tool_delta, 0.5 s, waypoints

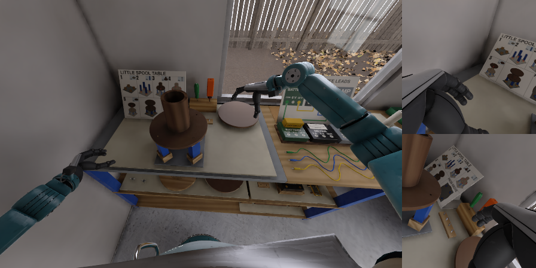R 190 362 486, -19 98 -1, -55 -10 83, 96, tips 15 -21 118, 21 115 119, 4 115 120. L -383 470 294, 52 57 64, 78 0 -63, 57, tips 15 -11 124, 21 -83 125, 4 -83 125. Base. Head -6 48. Camera 626, 0 74 67, 100 0 0

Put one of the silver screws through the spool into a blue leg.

R449479516514485475500t500500500i500500500m500500500 L500500500500500500500t500500500i500501500m500500500 B500500500 E501500
